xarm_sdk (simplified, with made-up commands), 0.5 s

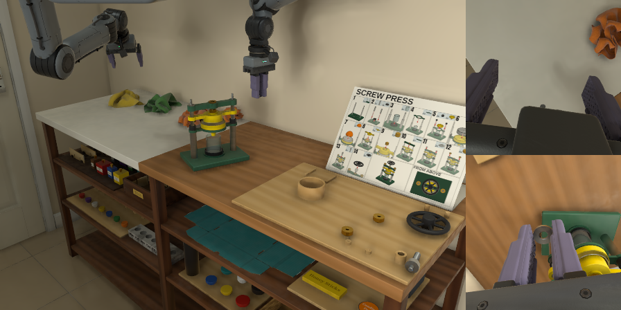R 437 -227 273, 0 0 -100, -77 63 0, 20. L 608 324 320, 54 16 -83, 31 -95 2, 94. Base. Camera -896 -480 648, 89 23 -40, 24 -97 -2
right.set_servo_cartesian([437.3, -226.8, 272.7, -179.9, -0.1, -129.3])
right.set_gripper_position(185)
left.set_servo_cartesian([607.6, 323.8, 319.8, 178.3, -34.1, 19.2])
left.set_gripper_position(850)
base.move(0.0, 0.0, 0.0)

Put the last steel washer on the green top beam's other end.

right.set_servo_cartesian([517.1, -135.3, 271.5, -179.9, 0.0, -109.7])
right.set_gripper_position(0)
left.set_servo_cartesian([607.8, 323.9, 319.9, 178.3, -34.1, 19.2])
